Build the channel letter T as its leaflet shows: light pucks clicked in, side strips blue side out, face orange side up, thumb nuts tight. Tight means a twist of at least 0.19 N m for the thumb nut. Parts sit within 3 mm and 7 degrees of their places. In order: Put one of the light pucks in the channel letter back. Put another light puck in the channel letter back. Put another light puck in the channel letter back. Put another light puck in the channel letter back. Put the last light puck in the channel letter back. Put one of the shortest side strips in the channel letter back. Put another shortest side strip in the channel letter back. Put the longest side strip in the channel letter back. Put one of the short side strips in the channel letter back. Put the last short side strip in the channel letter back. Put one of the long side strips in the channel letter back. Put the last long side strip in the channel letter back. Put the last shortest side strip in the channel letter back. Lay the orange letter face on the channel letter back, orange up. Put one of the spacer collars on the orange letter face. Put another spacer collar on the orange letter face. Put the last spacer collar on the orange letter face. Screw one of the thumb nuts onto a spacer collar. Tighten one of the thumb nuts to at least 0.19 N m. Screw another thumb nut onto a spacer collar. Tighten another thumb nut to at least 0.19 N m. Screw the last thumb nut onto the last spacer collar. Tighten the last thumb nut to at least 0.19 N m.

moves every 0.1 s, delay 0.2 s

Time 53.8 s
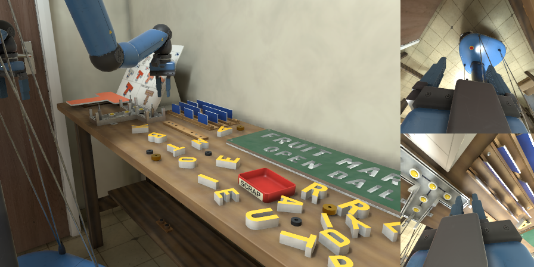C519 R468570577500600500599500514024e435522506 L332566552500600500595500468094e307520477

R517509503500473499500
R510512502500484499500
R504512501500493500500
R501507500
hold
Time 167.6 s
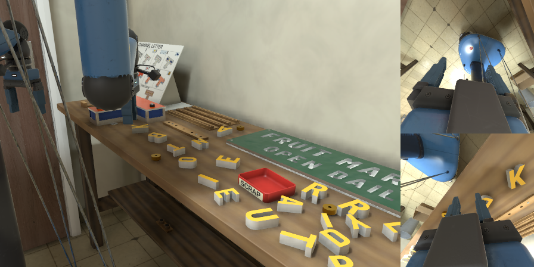C519 R455571485499600500494500600036e457529407 L369566501501600500595499469093e346520426

R530505454499482499500
R525509462499485499500
R516512476500490500500
R508513489500495500500
R503508497
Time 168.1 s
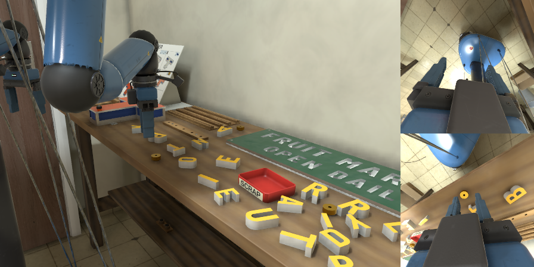C519 R469574463499600500465500594039e446522387 L369566501501600500595500469093e346520426

hold
R500500500
hold
hold
R500500500
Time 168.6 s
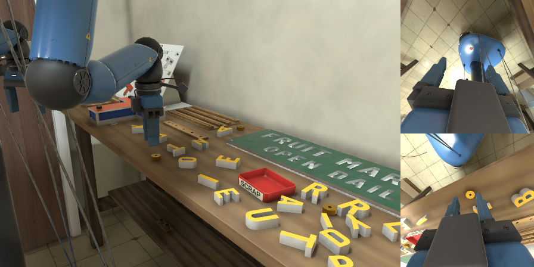C519 R469577463500600500463500593039e445522387 L369566501500600500595500469093e346520426

hold
hold
R503507504
R505515507
R505522507
R503525505
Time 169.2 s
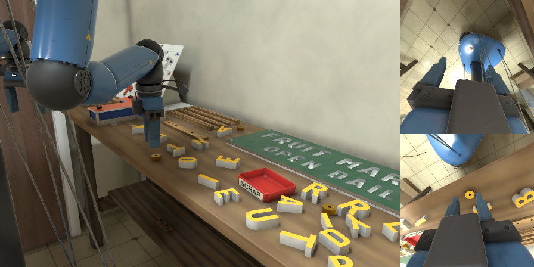C519 R471580464500600500464500593039e445523388 L369566501500600500595500469093e346520426

R502521502
R501514500
R500507500
hold
hold
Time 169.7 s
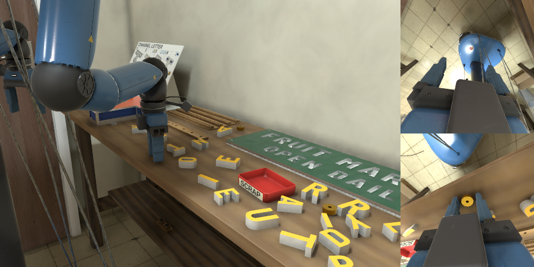C519 R472590465500600500464500593039e446524390 L369566501500600500595500469093e346520426

R500499500500500500461
hold
hold
hold
hold
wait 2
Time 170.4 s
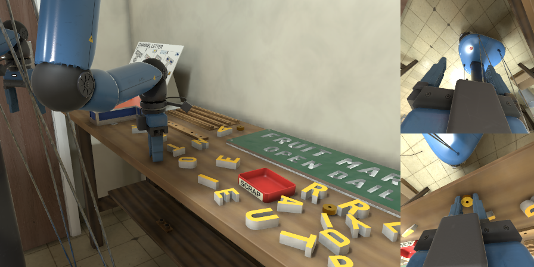C519 R472589465500600500463500593024e446524390 L369566501500600500595500469093e346520426

hold
R500493500
R499486501
R494478507500497500500
R488473516500493500500
R479477531500487500500
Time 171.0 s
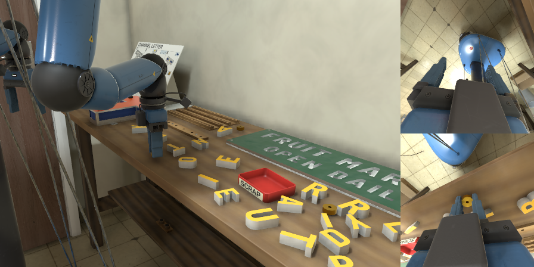C519 R470582468500600500461500592024e447524390 L369566501500600500595500469093e346520426

R471485543500483500500
R467490549499481500500
R465492551500480501500
R464492551500479501500
R464491550500479501500
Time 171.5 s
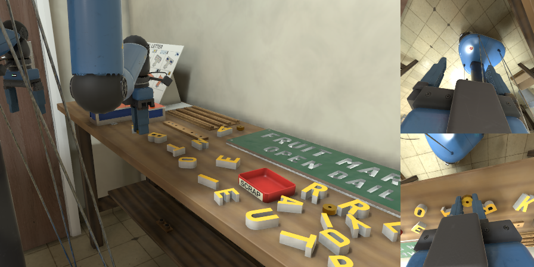C519 R453575492501600500432501574024e457529410 L369566501500600500595500469093e346520426

R465491550500479501500
R465491551500479500500
R465490551501479500500
R465488551501480501500
R465490551500480501500
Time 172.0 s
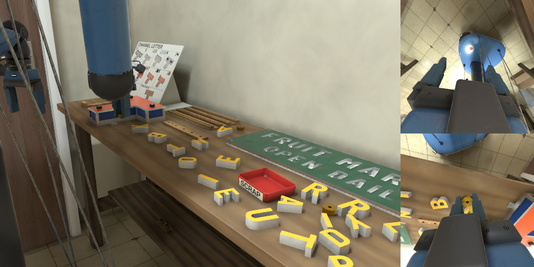C519 R435571517501600499411501545024e452528441 L369566501500600500595500469093e346520426

R465493550500479500500
R465494550501479500500
R465493550501480501500
R468493547501481501500
R472495541501484501500
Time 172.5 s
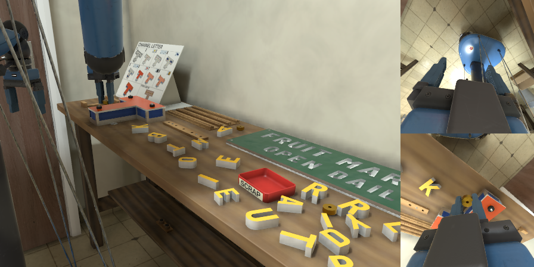C519 R416566544501600499400501507024e441515469 L369566501500600500595500469093e346520426

R481498527501489500500
R491501513501494500500
R498502504
hold
hold
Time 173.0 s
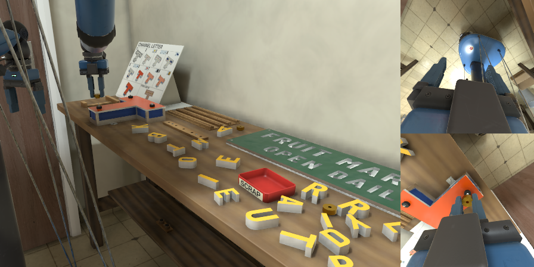C519 R406566557500600500401500489024e434504482 L369566501500600500595500469093e346520426

R501500500
hold
hold
R500506502
R500512504
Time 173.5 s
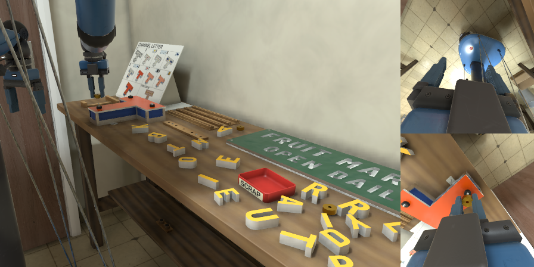C519 R407566557500600500401500489024e434504482 L369566501501600500595500469093e346520426

R500514503
R499513501
R499510501
R500507500
R500504500
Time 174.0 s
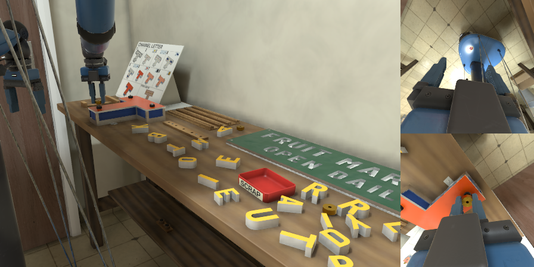C519 R406573558500600500401500489024e434502484 L369566501500600500595500469093e346520426

hold
hold
hold
R500503500500525500500
R501503500500550500500
R501503500500558500500
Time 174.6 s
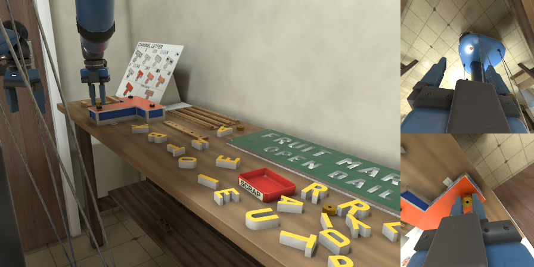C519 R406573558500600500400500504024e434501484 L369566501500600500595500469093e346520426

R501502500500559500500
R500502500500560500500
R500502500500560500500
R500502500500559500500
R500502500500559500500
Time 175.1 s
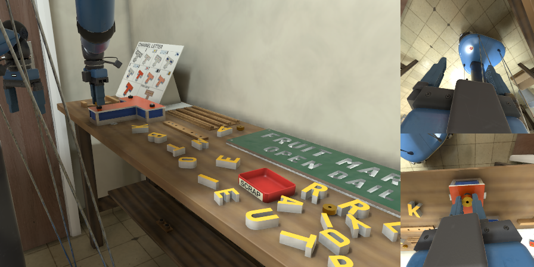C519 R407573558500600500449500586024e434501484 L369566501500600500595500469093e346520426

R500502500500560500500
R500502500500560500500
R500502500500560500500
R500502500500560500500
R500502500500560500500
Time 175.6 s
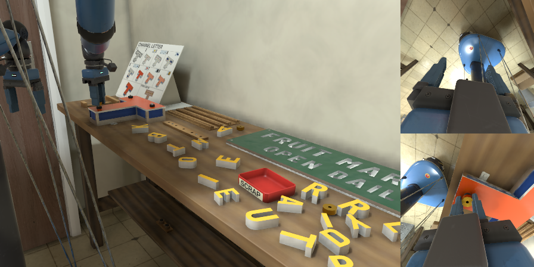C519 R407573558500600500555500584024e434502484 L369566501500600500595500469093e346520426

R500502500500559500500
R500502500500559500500
R500502500500560500500
R500501501500560500500
R500501501500560500500
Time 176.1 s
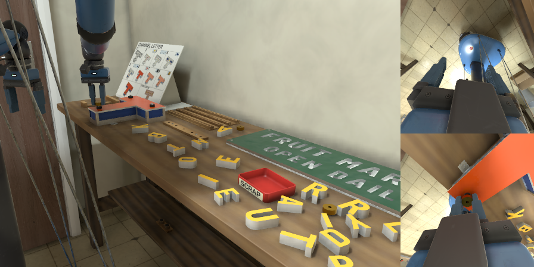C519 R406573558500600500597500477024e434502484 L369566501500600500595500469093e346520426

R500501501500560500500
R500501501500559500500
R500501501500559500500
R500501501500560500500
R500501501500560500500
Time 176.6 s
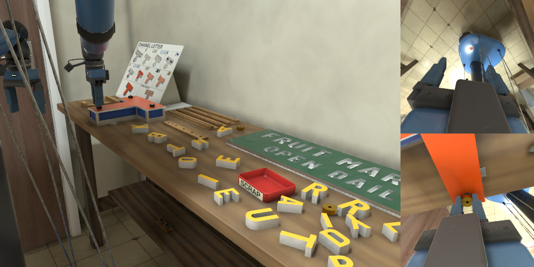C519 R406573558500600500533500405024e434502484 L369566501500600500595500469093e346520426

R500501501500560500510
R500501501500559500509
R500501501500552500500
R501501500500510500500
R501501500500466500500
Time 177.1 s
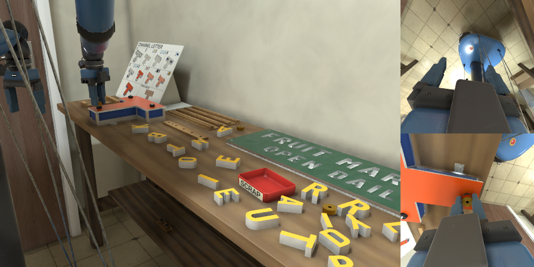C519 R406573558500600500430500428024e434501484 L369566501500600500595500469093e346520426

R500500499500445500500
R500499499500441500500
R500499499500441500500
R500500500500441500500
R500500500500441500500
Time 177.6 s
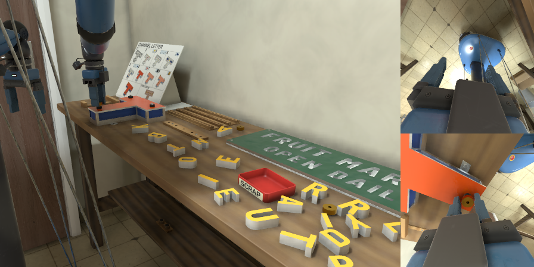C519 R407573558500600500505500400033e434502484 L369566501500600500595500469093e346520426

R500500501499441500500
R500500500499441500500
R500499500500441500500
R500500499500441500500
R500500499500441500500
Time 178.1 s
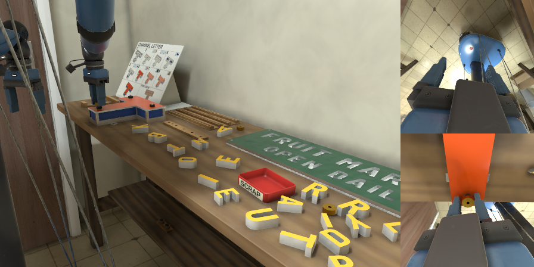C519 R407573558500600500592500461033e434501484 L369566501500600500595500469093e346520426

R500500500500441500500
R500500500500441500500
R500499500500441500500
R500500500500441500500
R500500500500441500500
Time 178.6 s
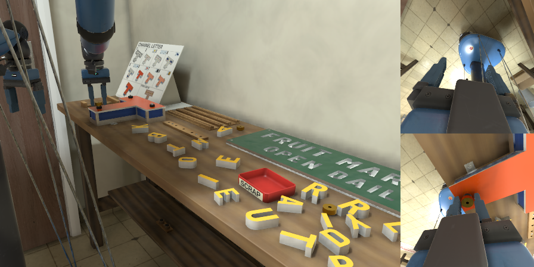C519 R406573558500600500582500557033e434502484 L369566501500600500595500469093e346520426

R500499500500441500500
R500499500500441500500
R500500500500441500500
R500500500500441500500
R500500500500441500500
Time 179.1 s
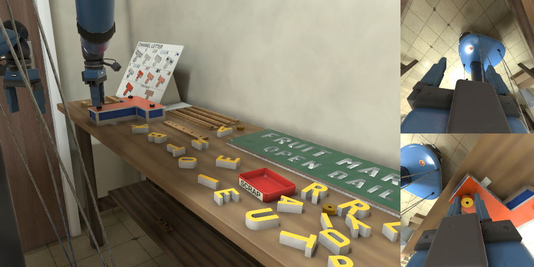C519 R406573558500600500474500596033e434502484 L369566501500600500595500469093e346520426

R500500500500441500500
R500500500500441500487
R500500500500441500500
R500499499500449500500
R500499499500491500500
